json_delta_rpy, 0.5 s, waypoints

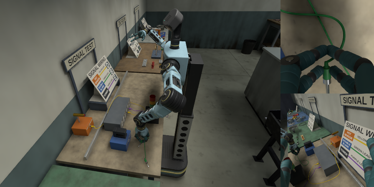R 398 -366 543, 37 91 -16, 89 -40 -21, 112, tips 19 -66 131, 19 66 131, -19 66 131, -19 -66 131. L 222 404 73, -4 -8 -100, -95 30 1, 0, tips 19 5 130, 19 -6 130, -19 -13 131, -19 11 131. Base. Camera 99 1082 973, 15 -79 -59, -98 -17 -3

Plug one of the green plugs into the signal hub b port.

{"right": {"position": {"x": 0.0, "y": 0.1, "z": 0.0}}, "left": {"position": {"x": 5.5, "y": -66.2, "z": 3.6}, "rotation": {"roll": 1.0, "pitch": 0.6, "yaw": -24.9}, "thumb": {"thumb_x": 0.0, "thumb_y": -11.7, "thumb_z": -6.1}, "index": {"index_x": 0.0, "index_y": 18.6, "index_z": -11.1}, "middle": {"middle_x": 0.0, "middle_y": 22.0, "middle_z": -10.8}, "ring": {"ring_x": 0.0, "ring_y": -20.4, "ring_z": -10.8}}, "base": {"forward": 0.2, "left": 0.0, "turn_left": 0.0}}
